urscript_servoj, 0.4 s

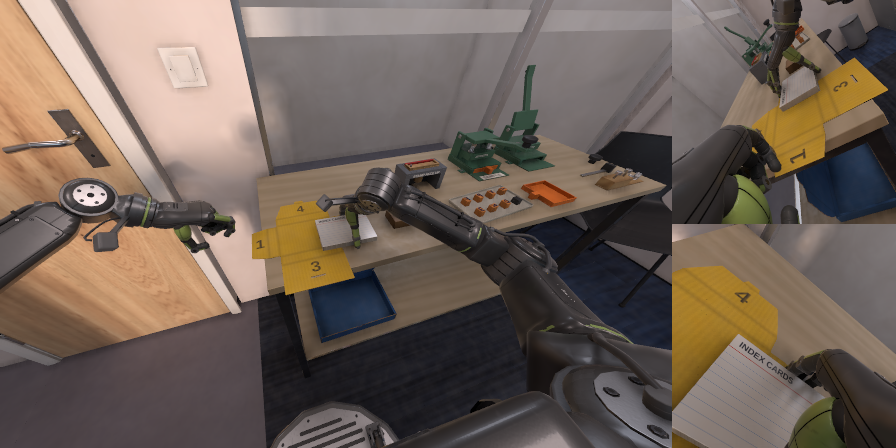R joints 57 42 -51 112 40 -91 53, 522 -182 812, 1 0 -100, 100 -2 1, 96, tips 14 -17 121, 21 107 124, 4 111 124, -12 105 121, -28 105 102. L joints 77 49 -73 86 119 -60 -50, 524 145 850, 3 -24 -97, -22 94 -25, 22, tips 16 -21 106, 16 -73 108, 6 -44 74, -10 -40 66, -21 -39 60. Torso joints 268. Base. Camera 102 -22 1243, 71 -20 -68, -27 -96 0
servoj([0.9938, 0.7252, -0.8924, 1.9526, 0.7006, -1.5826, 0.9228]) # right
rq_move(0) # right
set_thumb([0.014, -0.017, 0.121]) # right
set_index([0.021, 0.107, 0.124]) # right
set_middle([0.004, 0.111, 0.124]) # right
set_ring([-0.012, 0.105, 0.121]) # right
set_little([-0.028, 0.105, 0.102]) # right
servoj([1.3488, 0.8572, -1.2750, 1.5038, 2.0730, -1.0505, -0.8644]) # left
rq_move(196) # left
set_thumb([0.016, -0.021, 0.106]) # left
set_index([0.016, -0.073, 0.108]) # left
set_middle([0.006, -0.044, 0.074]) # left
set_ring([-0.010, -0.040, 0.066]) # left
set_little([-0.021, -0.039, 0.060]) # left
set_torso([0.268])
set_base([0.000, 0.000, 0.0000])

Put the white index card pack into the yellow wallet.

servoj([0.9930, 0.7240, -0.8925, 1.9487, 0.7062, -1.5836, 0.9219]) # right
rq_move(12) # right
set_thumb([0.015, 0.013, 0.127]) # right
set_index([0.021, 0.096, 0.127]) # right
set_middle([0.004, 0.103, 0.124]) # right
set_ring([-0.013, 0.101, 0.122]) # right
set_little([-0.028, 0.101, 0.104]) # right
servoj([1.3487, 0.8557, -1.2750, 1.5011, 2.0733, -1.0514, -0.8654]) # left
set_thumb([0.016, -0.021, 0.107]) # left
set_base([0.000, 0.000, 0.0001])
